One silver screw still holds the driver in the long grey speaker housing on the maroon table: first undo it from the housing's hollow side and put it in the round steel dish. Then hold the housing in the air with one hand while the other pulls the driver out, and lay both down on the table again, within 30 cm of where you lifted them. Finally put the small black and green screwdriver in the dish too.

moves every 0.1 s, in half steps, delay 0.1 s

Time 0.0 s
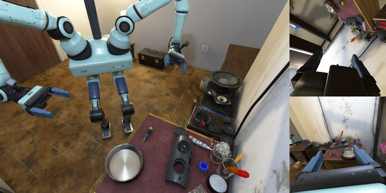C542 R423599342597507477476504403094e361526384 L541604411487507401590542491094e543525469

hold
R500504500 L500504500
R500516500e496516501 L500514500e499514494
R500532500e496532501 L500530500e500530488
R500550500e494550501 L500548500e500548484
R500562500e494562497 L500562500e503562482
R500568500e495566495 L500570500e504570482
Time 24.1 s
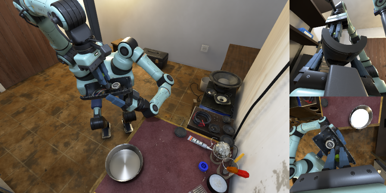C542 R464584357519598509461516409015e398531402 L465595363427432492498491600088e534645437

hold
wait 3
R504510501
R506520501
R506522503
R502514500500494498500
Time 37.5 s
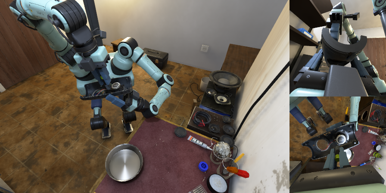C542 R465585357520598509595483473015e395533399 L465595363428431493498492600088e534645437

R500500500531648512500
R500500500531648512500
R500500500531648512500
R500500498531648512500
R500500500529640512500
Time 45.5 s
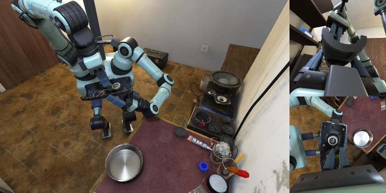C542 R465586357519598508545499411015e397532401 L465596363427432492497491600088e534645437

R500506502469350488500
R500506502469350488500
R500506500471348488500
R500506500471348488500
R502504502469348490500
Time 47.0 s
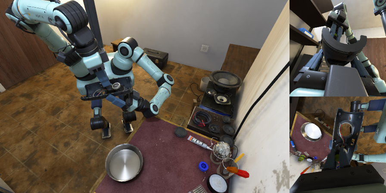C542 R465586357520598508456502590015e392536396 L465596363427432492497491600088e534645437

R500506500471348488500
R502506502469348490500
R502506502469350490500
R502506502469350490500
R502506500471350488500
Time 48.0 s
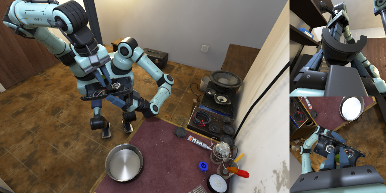C542 R465586357520598508426520436015e390539391 L465596363427432492497491600088e534645437

hold
hold
R500498500
R498490500502506502500
R496488499510544503500
R498492500517588508500
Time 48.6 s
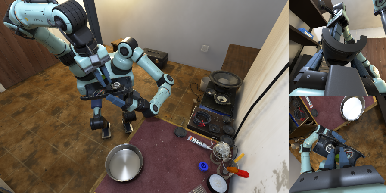C542 R465585357519598509426521436015e390540391 L465595363428432492497492600088e534645437

R498496500525624510500
R500498500529640512500
R500498500531646512500
R500498500531648512500
R500500502531648512500
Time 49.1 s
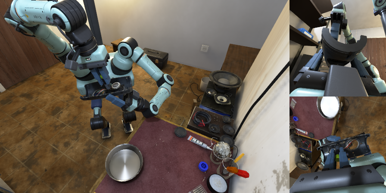C542 R465584357519598509403518517015e391538393 L465595363428432492497492600088e534645437

R500500500531648512500
R500500500531648512500
R500500500531648512500
R500500500531648512500
R498500502531648512500
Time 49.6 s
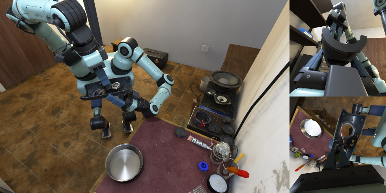C542 R465584357520598509465498594015e393536395 L465595363428432492497492600088e534645437

R500500502531648512500
R500500502531648512500
R500500500531648512500
R500500500531648512500
R500498500531648512500
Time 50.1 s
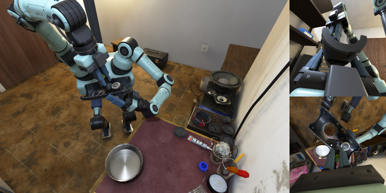C542 R464584357520598509562480576015e394535397 L465595363428432492497492600088e534645437

R500500500531648512500
R500500498531648512500
R500500498531648512500
R500500500531648512500
R500500500531648512500
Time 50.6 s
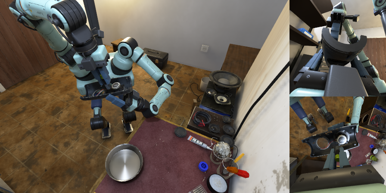C542 R464584357520598509597482483015e395534399 L465595363428432492497492600088e534645437

R500500500531648512500
R500500500531648512500
R500500500531648512500
R502500500529640512500
R502508500521602509500
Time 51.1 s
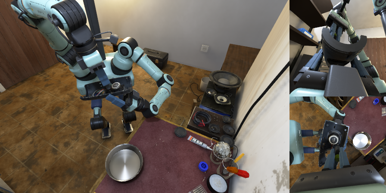C542 R465584357520598509527504404015e397532401 L465595363427432492497492600088e534645437

R504514501511558506500
R504514503
R502510502500500500500
R502506502490456497500
R502506502483410494500
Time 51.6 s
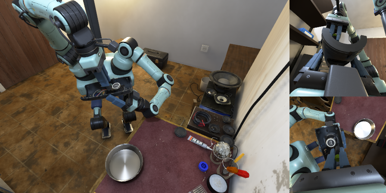C542 R465586357520598508502508400015e397532401 L465596363427432492497491600088e534645437

R502506502475372490500
R500506502471356488500
R500506502471350488500
R500506502469350488500
R502506502469350490500
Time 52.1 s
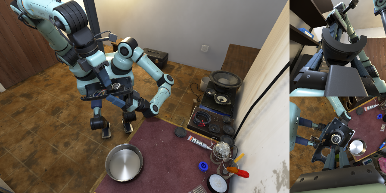C542 R465586357520598508582488444015e396533400 L465596363427432492497491600088e534645437

R500506502469348488500
R500506502469348488500
R500506500471348488500
R502506502469348490500
R502506502469350490500
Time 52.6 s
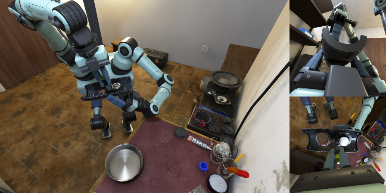C542 R465586357520598509587478544015e394534398 L465596363427432492497491600088e534645437

R500506502469350488500
R500506502469348488500
R500506500471348488500
R502506502469348490500
R502506502469350490500e494512483
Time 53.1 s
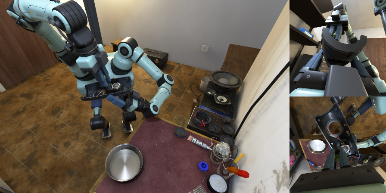C542 R465586357520598509516488598015e393535397 L465596363427432492497491600088e534645437

R502506502469350490500
R500506500469350488500
R500506500471348488500
R502504500471348488500
R500504500469348488500
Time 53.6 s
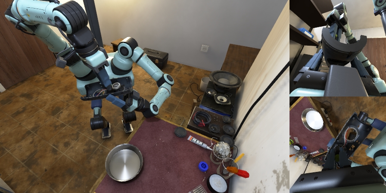C542 R465586357520598508424510564015e392537395 L465596363427432492497491600088e534645437

R502504500469350488500
R500504500469350488500
R500506500469350488500
R502504500471356490500
R500504500479394491500
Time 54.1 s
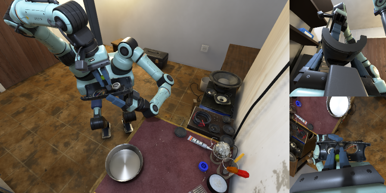C542 R465586357520598509408522467015e391539392 L465596363427432492497491600088e534645437

hold
R500504502494474497500
hold
hold
hold
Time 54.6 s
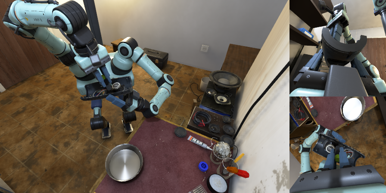C542 R465586357520598508427520435015e390540391 L465596363427432492497491600088e534645437

R500502500
R500498500502500500500
R500496500502508502500
R500496500504516503500
R500496500
R498494500
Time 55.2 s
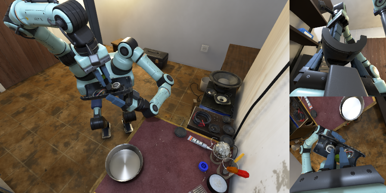C542 R465585357519598508424520439015e391540391 L465595363428432492497492600088e534645437

R498492500
R498488500500502500500
R496484499
R496480499
R496484499
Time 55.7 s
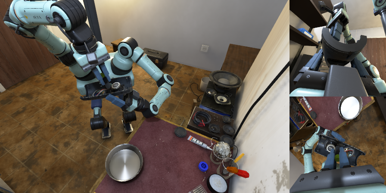C542 R464583357519598509422521441015e391539391 L465595363428432492497492600088e534645437

hold
hold
hold
hold
R495472495
R485444492502508500500 L503500496502500500500
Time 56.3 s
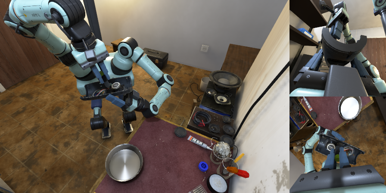C542 R464581357519598509422521441015e391539392 L465595363427432492497492600088e534645437

R471430490510544503500 L512502475516498504500
R456436494517588508500 L523504449533498507500
R448448495525622512500 L534508428547496511500
R444454496527638512500 L540512419553496511500
R442460494529644510500 L540518417553496511500
